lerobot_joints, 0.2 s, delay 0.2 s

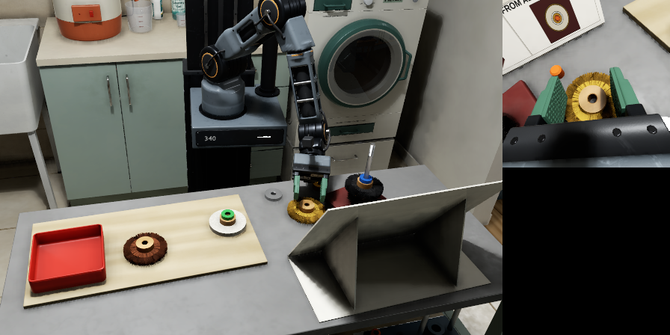R joints -36 40 120 -120 53 -20, 532 187 62, 88 -20 -43, -22 -97 0, 56. Torso joints 524. Camera 1489 -114 814, -82 12 -57, 12 99 4
{"j1.pos": -36.3, "j2.pos": 40.0, "j3.pos": 119.6, "j4.pos": -120.5, "j5.pos": 52.7, "j6.pos": -19.6, "grip.pos": 60, "t1.pos": 524.3}

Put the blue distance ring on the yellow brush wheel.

{"j1.pos": -44.8, "j2.pos": 26.7, "j3.pos": 125.5, "j4.pos": -115.5, "j5.pos": 49.0, "j6.pos": -28.0, "grip.pos": 60, "t1.pos": 524.2}
